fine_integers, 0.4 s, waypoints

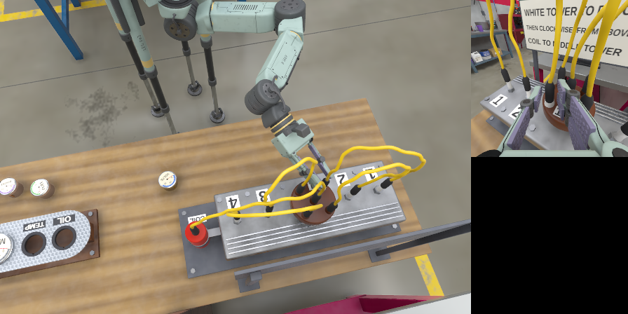R 934 -11 249, 94 8 -34, 8 -100 1, 28. Base. Camera 1036 -333 1022, -32 21 -92, 57 82 -1
93350,-1116,24863,-25316,-1138,-17842,2778,0,0,0

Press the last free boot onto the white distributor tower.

86642,-1660,28248,-25347,-1160,-17816,2781,-4,2,0
